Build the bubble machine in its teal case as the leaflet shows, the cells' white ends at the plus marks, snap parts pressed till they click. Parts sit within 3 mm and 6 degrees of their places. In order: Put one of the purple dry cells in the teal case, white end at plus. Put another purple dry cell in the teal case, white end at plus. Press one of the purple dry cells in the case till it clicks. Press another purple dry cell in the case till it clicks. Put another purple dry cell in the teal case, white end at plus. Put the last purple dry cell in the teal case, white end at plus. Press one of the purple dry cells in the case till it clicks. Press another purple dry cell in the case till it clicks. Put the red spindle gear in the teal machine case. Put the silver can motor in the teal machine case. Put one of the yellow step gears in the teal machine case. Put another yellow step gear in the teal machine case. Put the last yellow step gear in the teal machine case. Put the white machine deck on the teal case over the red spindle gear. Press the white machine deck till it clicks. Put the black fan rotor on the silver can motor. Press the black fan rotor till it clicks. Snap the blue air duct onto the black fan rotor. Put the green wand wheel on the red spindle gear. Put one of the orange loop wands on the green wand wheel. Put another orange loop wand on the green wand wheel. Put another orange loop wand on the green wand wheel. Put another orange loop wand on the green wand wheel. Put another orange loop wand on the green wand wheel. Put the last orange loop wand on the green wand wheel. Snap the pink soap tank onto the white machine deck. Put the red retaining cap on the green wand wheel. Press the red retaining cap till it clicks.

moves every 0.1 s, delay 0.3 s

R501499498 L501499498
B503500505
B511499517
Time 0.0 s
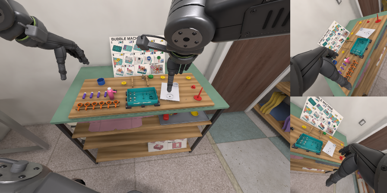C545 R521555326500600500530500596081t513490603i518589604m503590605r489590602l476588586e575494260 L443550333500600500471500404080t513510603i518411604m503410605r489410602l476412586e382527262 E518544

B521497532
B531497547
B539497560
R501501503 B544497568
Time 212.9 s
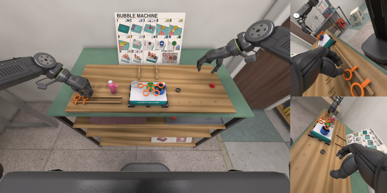C555 R571594355499600500407499536046t513510604i520569605m505569606r492534556l482534549e618548279 L425619334506600499401507515012t513473604i520448605m505448606r491466555l482467550e380553274 E500554

hold
hold
hold
L500505499500502500500
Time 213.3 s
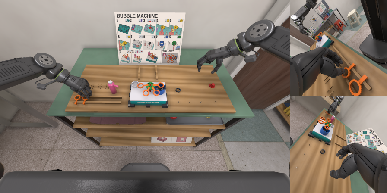C555 R571594355499600500407499536046t513510604i520569605m505569606r492534556l482534549e618548279 L424619334506600499402506516012t513473604i520448605m505448606r491466555l482467550e381553274 E500554

L500511499500504500500
L500514499
L500512499
L500507499
hold
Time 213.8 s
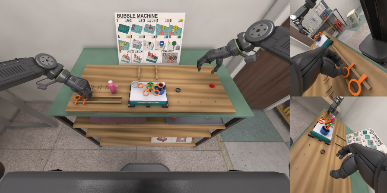C555 R571594355499600500407499536046t513510604i520569605m505569606r492534556l482534549e618548279 L424621335506600499402506519012t513473604i520448605m505448606r491466555l482467550e381554276 E500554

hold
hold
L500501499t500497500i500503500m500504499
Lt500495500i500505500m500506499
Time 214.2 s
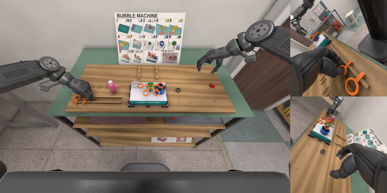C555 R571594355499600500407499536046t513510604i520569605m505569606r492534556l482534549e618548279 L424624334506600499402506520012t513473604i520448605m505448606r491466555l482467550e382555276 E500554

L500501499t500495500i500505500m500506500
Lt500495500i500505500m500505500
Lt500495500i500505500m500505500
Li500505500m500505500
Lt500495498i499502499m499503498
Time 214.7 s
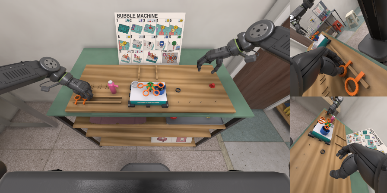C555 R571594355499600500407499536046t513510604i520569605m505569606r492534556l482534549e618548279 L424624334506600499402506520003t513468605i520453605m506453606r491466555l482467550e382555276 E500554

Lt501493497i499503498m499503497r500500498l501500498
Lt501491497i498504498m499505497
L500498500i500503499m500506498r500500497
L503490500l500500498
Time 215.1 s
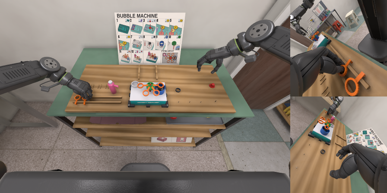C555 R571594355499600500407499536046t513510604i520569605m505569606r492534556l482534549e618548280 L424624334506600499402506520000t513467605i520456606m505455606r491466555l482467549e382555276 E500554

L508479501500498500500t502490498m500507498r500500498
Re499499501 L521468504500495500500t502491498m499506498r500499498e501487501
L534460506500491500500m499505498l500499499e503484505
L547457509500489500500e506480508
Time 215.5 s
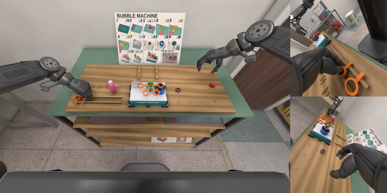C555 R571594355499600500407499536046t513510604i520569605m505569606r492534556l482534549e618548279 L425623335506600499402506520000t512468605i520458606m506455606r492466552l482467547e382554276 E500554

L554458510500488500500
L560463511500488499500t502489496
L563470512500487499500i499502499m500505497r500499499l500500499
L566477513500487499500t502488496e524483528
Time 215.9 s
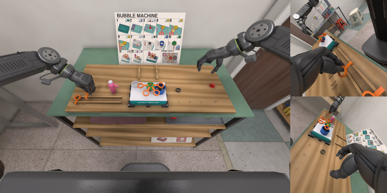C555 R571593355499600500407499536046t513510604i520569605m505569606r492534556l482534549e618548279 L436610337505600499401505510000t512468606i520458606m505456606r492465551l482466546e383548278 E500554

L568482513500487499500r500499498e529482531
L570486513501487499500e534481533
L571489513501487499500l500500499e538482533
L570490513501487499500e544480533
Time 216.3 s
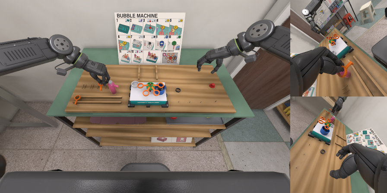C555 R571593355499600500407499536046t513510604i520569605m505569606r492534556l482534549e618548279 L456601342505600500400505496000t512468605i520458605m506456606r492465550l482466545e390543286 E500554

L570491514501487499500e549480532
L569494514501487499500e554479530
L566499513501488499500e556482527
L551507509501490499500
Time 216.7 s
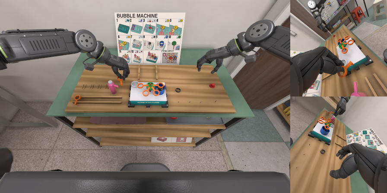C555 R571594355499600500407499536046t513510604i520569605m505569606r492534556l482534549e618548279 L479597347505600501402505481000t512468605i520458605m506456606r492464548l482466544e403536297 E500554

L534513506501492499500
L516512503
L506507501
Lt503489497m499505498
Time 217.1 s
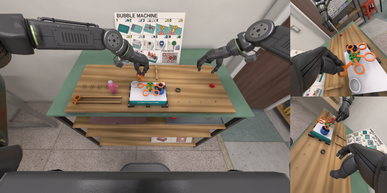C555 R571594355499600500407499536046t513510604i520569605m505569606r492534556l482534549e618547279 L498597351505600501405505470000t512468605i520458605m506456606r492464548l481466544e416531303 E500554

Lt503490497i500501499l501500501
Lr500501501
Lt502490497
L499500499l500500501
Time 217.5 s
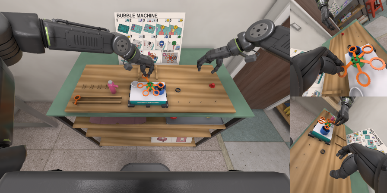C555 R571593355499600500407499536046t513510604i520569605m505569606r492534556l482534549e618547279 L502600352506600502406506466000t512468605i520458605m505456606r492464548l482466544e420531305 E500554

hold
hold
hold
hold
L500500498503497502500
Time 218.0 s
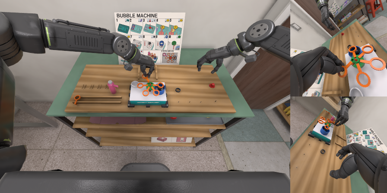C555 R571593355499600500407499536046t513510604i520569605m505569606r492534556l482534549e618547279 L502600352506600502406506466000t513468605i520458605m505456606r492465549l482466545e420531305 E500554

L500500497505495504500
L500500497507493505500
L500500497506494505500
L500501498505496503500e514484497
L499502498
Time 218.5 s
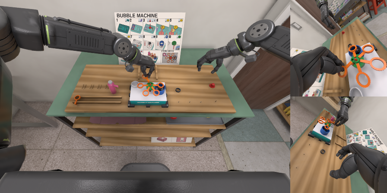C555 R571593355499600500407499536046t513510604i520569605m505569606r492534556l482534549e618547279 L502600352502600506408505462000t513468605i520458606m505456606r492465549l482466545e424525304 E500554

L499504498501499501500e500505502
L499505499e498509504
L499504499e498508504
hold
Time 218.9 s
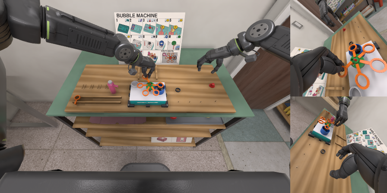C555 R571593355499600500407499536046t513510604i520569605m505569606r492534556l482534549e618547279 L502601352499599510409504459000t513468605i520458606m505456606r492465549l482466545e427520304 E500554

hold
hold
hold
hold
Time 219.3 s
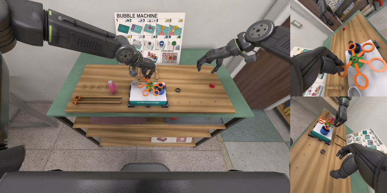C555 R571594355499600500407499536046t513510604i520569605m505569606r492534556l482534549e618548279 L502602352499599510409503459000t513468605i520458606m505456606r492465549l482466545e427522304 E500554

hold
L499503501496501500500
L499506502492502499500
L499506502492502499500
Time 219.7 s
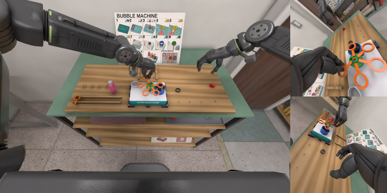C555 R571594355499600500407499536046t513510604i520569605m505569606r492534556l482534549e618548279 L502602352499599510409503459000t513468605i520458606m505456606r492465549l482466545e427522304 E500554

L498504501495500499500
L496502498498493500500e502499500
L494500496500486500500e506485496
L492499495500480500500e510476493
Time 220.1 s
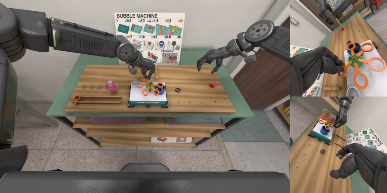C555 R571594355499600500407499536046t513510604i520569605m505569606r492534556l482534549e618547279 L502604353499600503408500460000t513468605i520458606m505456606r492465549l482466545e424529306 E500554

L491499495500478500500e513473492
L491499494500477499500t502488496i499502499e511477493
L491500493500477500500e505486495
L492500493500477500500t502487496r500499499l500500499e497498498
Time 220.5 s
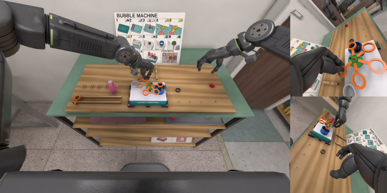C555 R571593355499600500407499536046t513510604i520569605m505569606r492534556l482534549e618547279 L500604352499600502418500443000t513468605i520457606m505456606r492465549l482466545e426522304 E500554

L492500493500476500500e491510502
L493500493500476500500e487514503
L493499493500476500500e489516504
L493499493501477499500
